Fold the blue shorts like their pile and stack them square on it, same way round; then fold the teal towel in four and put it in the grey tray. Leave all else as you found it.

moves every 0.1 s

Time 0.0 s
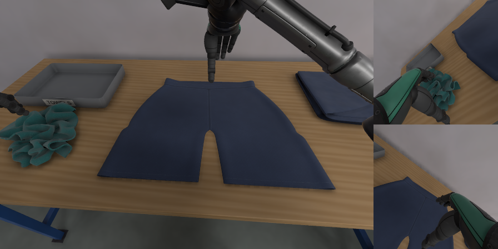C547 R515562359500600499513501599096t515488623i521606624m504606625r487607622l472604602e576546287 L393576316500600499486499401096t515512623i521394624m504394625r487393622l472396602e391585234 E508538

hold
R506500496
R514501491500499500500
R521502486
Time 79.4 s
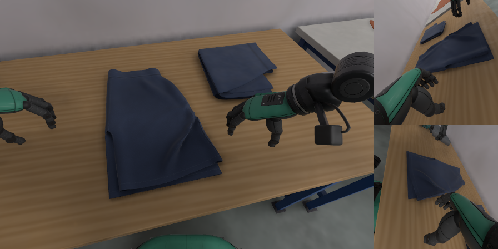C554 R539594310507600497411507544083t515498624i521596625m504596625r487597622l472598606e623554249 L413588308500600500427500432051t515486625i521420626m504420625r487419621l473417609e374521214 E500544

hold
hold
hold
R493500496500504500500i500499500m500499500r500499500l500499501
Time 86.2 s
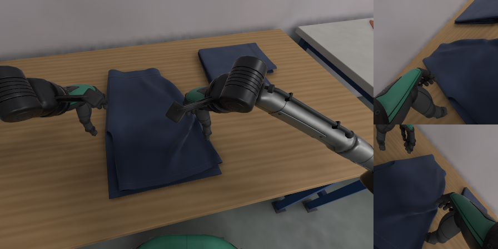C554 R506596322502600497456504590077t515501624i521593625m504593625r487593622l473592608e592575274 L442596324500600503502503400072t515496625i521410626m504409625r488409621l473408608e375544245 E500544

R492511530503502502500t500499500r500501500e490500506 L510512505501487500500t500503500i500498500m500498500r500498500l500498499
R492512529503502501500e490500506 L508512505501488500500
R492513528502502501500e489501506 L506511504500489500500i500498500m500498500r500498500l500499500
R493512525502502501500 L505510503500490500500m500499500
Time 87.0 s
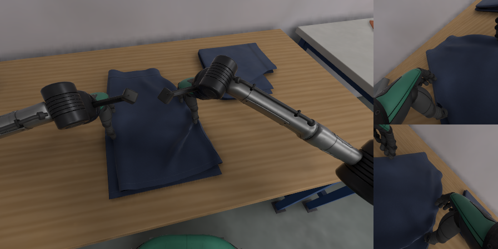C554 R500605340500600501460499592077t514501624i521593625m504593625r487594622l473592608e585576278 L447605327499600503529503404078t515500625i521407626m504407625r488406621l472405607e381554255 E500544

R500508499 L500507499
R500508500 L500508500
R501508501 L500508500
R501507500 L500507500
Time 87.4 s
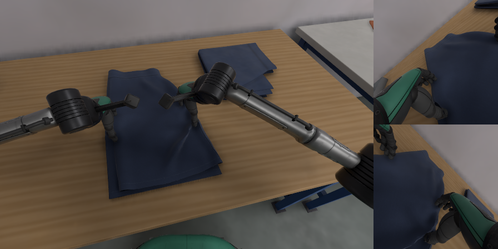C554 R501609341500600501460499592077t514501624i521593625m504593625r487594622l473592608e585578277 L447608327499600503528503404078t515500625i521407626m504407625r488406621l472405607e382555255 E500544

R500506499 L500506500
hold
Lr500501500l500501501
Rt501500500 Lt500496500i500502500m500502500r500505500l500505502
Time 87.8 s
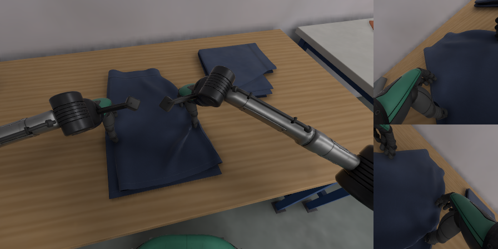C554 R501610341500600501460499592077t514501624i521593625m504593625r487594622l473592608e585578277 L447609327499600503529503404078t515500625i521407626m504407625r488407621l472406607e382556255 E500544

Lt500491501i499504501m500503500
Lr500504500
Lt500493500i500503500r500503500l500502501
Lt500498500i500501499
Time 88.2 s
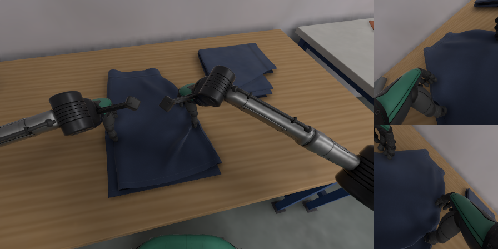C554 R501610341500600501460499592077t515501624i521593625m504593625r487594622l473592608e585578277 L447609327499600503528503404069t515494625i521411626m504409625r488412621l472410609e382556255 E500544

Rt501499500 Lt501500500i500499499
Li500500499m500502500r500502500l500502500
hold
R500503500 L500503500t500500499i500499500
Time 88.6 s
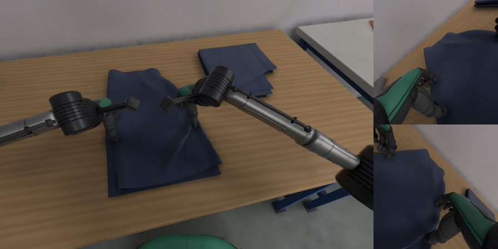C554 R501610341500600501460499592078t515501624i521593625m504593625r487594622l473592608e585578277 L447609327499600503529503404070t515495625i521411625m504410625r488414621l472413609e382556255 E500544

Rt501501500r500497500l499500500
Rt501509501i500496501m500498500r500494500l500498501 L500503499t500501500m500499500r500499500l500498500
Rt501517501i500492501m500496500r500494500 Lt500501500r500496500
R500503500t501520500i500490500m500494500l500499500 Lr500494500l500496499
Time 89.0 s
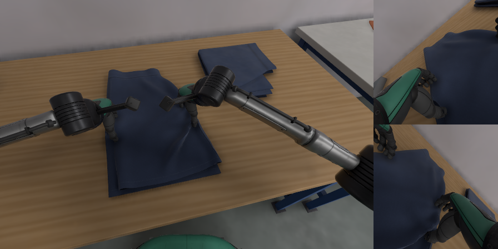C554 R501610341500600501460499592069t515506625i521589626m504591625r487588622l473589609e585578277 L447610327499600503529503404071t515496624i521410625m504409625r488412621l472410609e382556255 E500544

Rt501521499i500490500m500495500r500498500 Lt500499500r500499500l500499500
Rt501518498i500491499m500494499r500496500l500497500 Lt501493500i500504500m500502500r500504500l500503500
Ri500491499m500492499r500492500l500493500 Lt501486500i500508500m500504500
Rt500506499m500492500r500490500l500490500 Lt501483499i500509500m500506499r500504500l500503500
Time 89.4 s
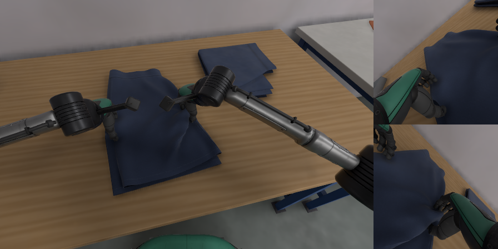C554 R501610341500600501460499592045t515522624i521581625m504584624r487584622l473585609e585578277 L447610327499600503528503404066t515493624i521413625m504410625r488414621l472413609e382556255 E500544

Rt500501500i500494500m500493501r500490500l500491500 Lt501486500m500506500r500503500l500503500
R500503500t500499500 Lt500492500i500504500m500506500r500506500l500505500
Rt500495501i500501500m500501500r500501500l500501501 Lt500497500i500504500m500505500r500507500l500507500
Rt500488501i500506500m500506500r500508500l500508500 Li500503500m500505500r500507500l500506500
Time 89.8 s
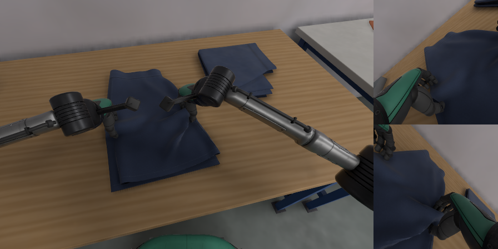C554 R500610341499600501460499592040t515523624i521577625m504578625r487575622l473577610e585578277 L447610327500600503528503404050t515483624i521420625m504416625r488420621l472418609e382556255 E500544

Rt500485501i500509500m500508500r500511500l500510500 Lt500499500l500504500
Rt500484500i500508500 Lm500503500r500503500l500503500
Rt500487500i500506500l500504500 Lt500499500r500502500
Rt500489500i500504500r500502500 Lm500502500
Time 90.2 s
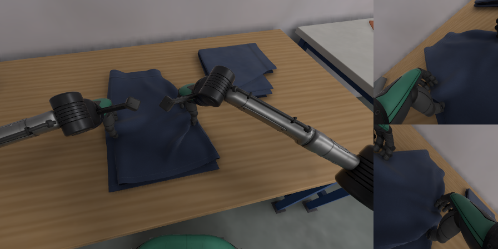C554 R501610341500600501460499592063t515508624i521586625m504586625r487586622l472588609e585578277 L447610327499600503528503404049t515484624i521421625m504419625r488425621l472423609e382556255 E500544

Rt500492500 Lt500499500r500501500l500501500
Rt500501500i500501500r500497500l500497500
Rt501512500i500495500m500498500r500494500l500494500 Lt500501500i500499500m500501500r500498500l500497500
Rt501521499i500491500m500495500 Lt500504500i500497500m500498500r500493500l501495500
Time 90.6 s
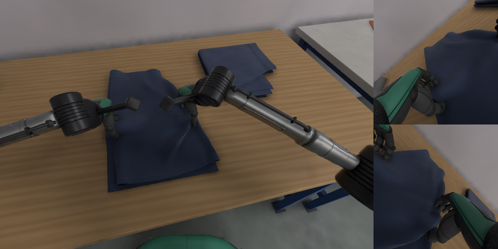C554 R500610341500600501460499592062t515509624i521585625m504585625r487582622l472584610e585578277 L447610327499600503529503404049t515484624i521421625m504419625r488425621l472422609e382556255 E500544

Rt502526497i500488499m500494499 Lt500506500i500495500m500497500r500491500l501492500
Ri500490499m500494499r500497500l500498500 Ll500493500
Rt501510498i500492499m500494499r500494500l500494500 Lt500506500i500498500m500498500l500496500
Rt499501500i500495500m500495500r500492500l500492500 Lt500505500l500498500
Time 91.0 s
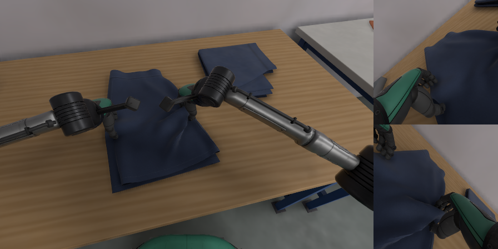C554 R500610341499600501460499592032t516530622i521576625m504578624r487577622l472579610e585578277 L447610327499600503529503404056t515488624i521417625m504417625r488417621l473414609e382556255 E500544

Rt499496501i500497500 Lt500505500
Rr500496500 Lt500500501r500502500l500503500
Rt499493502i500501501m500501501r500501500l500502500 Lt500493500i500503500m500501500r500505500l500506500
Rt499488502i500504501m500504501r500507500l500507500 Lt501486499i500506500m500503500
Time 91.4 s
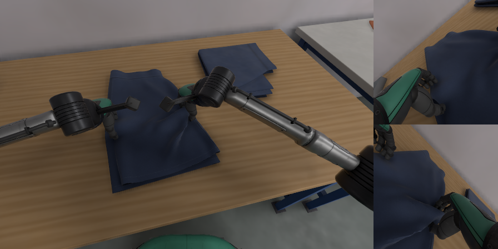C554 R500610341499600502460498592034t516527623i521576625m504576625r487572622l472575610e585578277 L447610327499600503529503404057t515489625i521417625m504416625r488418621l473417609e382556255 E500544

Rt499485502i500505501m500505501r500509500l500508500 Lt501479497i500510499m500505499
Rt499486501i500505500m500504500l500507500 Lt501481497i500509499m500506499r500503500l500502500
Rt500488501i500505500 Lt501490499m500506500r500505500l500504500
Rt500490500 Lt500499500m500505500r500507500l500506500
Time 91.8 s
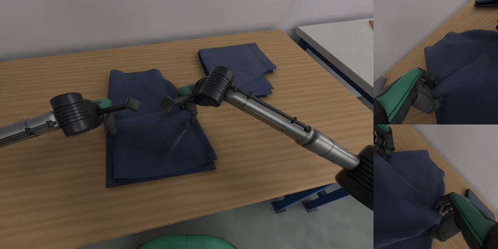C554 R500610341499600501460499592052t515514624i521581626m504581625r487581622l472584610e585578277 L447610327499600503529503404031t516470623i521427625m504422625r488424621l473422609e382556255 E500544

Rt500492500 Lt500503501r500506500l500506500
Rt500499500i500500499r500497500l500497500 Lm500504500
Rt501509500i500496500m500498500r500495500l500494500 Lt499506501i500499500m500502500r500499500l500499500
Rt501518498i500492499m500496499r500495500 Lt499511502i500496501m500499501r500494500l500494500
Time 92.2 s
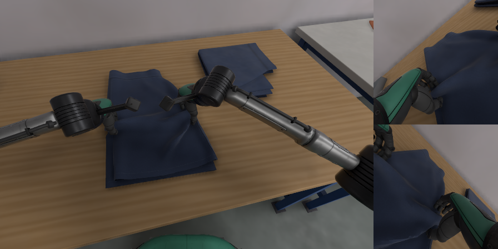C554 R501610341500600501460499592054t515512624i521581625m504581625r487579622l472581610e585578277 L447610327499600504529504404032t516472623i521427625m504424625r488429621l473427609e382556255 E500544

Rt502525496i500489499m500494499 Lt499513502i500494501m500498501r500492500l500492500
Ri500490499m500494499r500497500l500497500 Lt500512501i500494501
Rt501509499m500495500r500495500l500495500 Lt500510500m500498500
Rt499499501i500496500r500494500l500494500 Lt500508500i500499500
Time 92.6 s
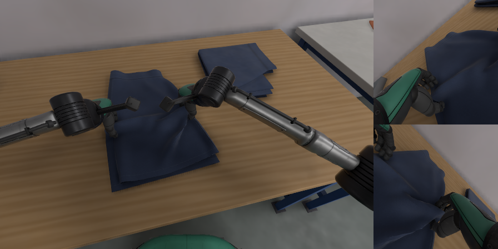C554 R500610341499600501460498592024t516534621i521572625m504574624r487574622l472576610e585578277 L447610327499600503529503404046t515483624i521421626m504422625r488421621l472419609e382556255 E500544

Rt499495502m500497500r500494500l501494500 Lt500507500
Rm500498500 Lt501500500r500503500l500503500
Rt499493501i499500500m500500501r500501500l500501500 Lt501491499i500504499m500502499r500506500l500506500
Rt499489502i500503501m500503501r500506500l500506500 Lt501482498i500508499m500504500
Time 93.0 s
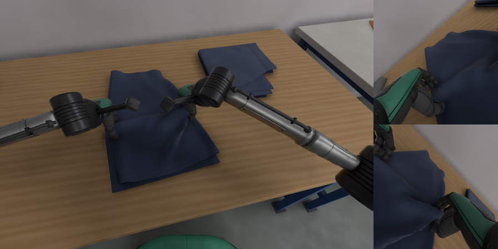C554 R500610341499600502460498592028t515530623i521572625m504572625r487570622l472572610e585578277 L447610327499600503529503404045t515483624i521423625m504422625r488425621l472423609e382556255 E500544

Rt499487502i500504501m500504501r500508500l500508500 Lt502476496i500511498m500506499
Rt500488501i500504500m500504500 Lt501482497i500509499r500502500l500502500
Rt500489501i500504500 Lt500492499m500506500r500504500l500504500
Rt500490501 Lt499502501i500502500r500506500l500505500
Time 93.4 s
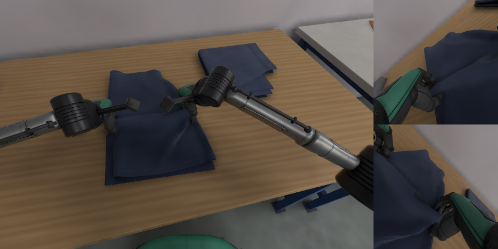C554 R500610341499600501460498592042t515519624i521576625m504576625r487577622l473579610e585578277 L447610327499600503529504404020t516465622i521432624m504427625r488429621l472427609e382556255 E500544

Ri500503500 Lt499505502i500501501r500506500l500506500
Rt500498500i500501500r500497500l500498500 Li500500501m500503500
Rt501509499i500496500m500498500r500494500l500494500 Lt499506501i500498501m500502500r499499500l500499500
Rt501517497i500491499m500496499 Lt500510501i500495500m499500500r499494500l500494500
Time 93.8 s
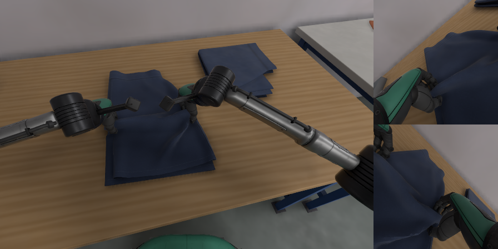C554 R501610341500600501460499592044t515518624i521576625m504576625r487574622l473576610e585578277 L447610327499600504529504404024t515469623i521432625m504428625r488433621l472431609e382556255 E500544

Rt502523495i500488498m500494498 Lt500511501i500494500m500499500r500493500l500492500
Rm500495499r500498500l500498500 L500502500t500510501i500495500m500499500
Rt501507499i500494499m500496500r500497500l500497500 Lt500508501i500496500m500499500r500497500
Rt499497502i500498500r500496500l500496500 Lt500507501i500497501
